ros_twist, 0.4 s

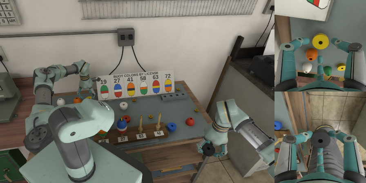R 450 -276 228, 0 0 -100, -96 -28 0, 48, tips 0 -32 146, 28 16 146, -28 16 146. L 520 551 83, 0 0 -100, -1 -100 0, 69, tips 0 42 146, 37 -21 146, -37 -21 146. Base. Camera -85 -223 890, 66 40 -63, 54 -84 3

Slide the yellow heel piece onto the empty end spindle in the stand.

right_twist: {linear: {x: 0.000, y: 0.000, z: 0.000}, angular: {x: 0.00, y: 0.00, z: 0.00}}
right_gripper: {position: 0.033}
right_thumb: {thumb_x: 0.000, thumb_y: 0.000, thumb_z: 0.000}
right_index: {index_x: 0.000, index_y: 0.000, index_z: 0.000}
right_middle: {middle_x: 0.000, middle_y: 0.000, middle_z: 0.000}
left_twist: {linear: {x: -0.002, y: -0.001, z: -0.065}, angular: {x: 0.00, y: 0.00, z: 0.00}}
left_gripper: {position: 0.068}
left_thumb: {thumb_x: 0.000, thumb_y: 0.000, thumb_z: 0.000}
left_index: {index_x: 0.000, index_y: 0.000, index_z: 0.000}
left_middle: {middle_x: 0.000, middle_y: 0.000, middle_z: 0.000}
cmd_vel: {linear: {x: 0.000, y: 0.000}, angular: {z: 0.000}}
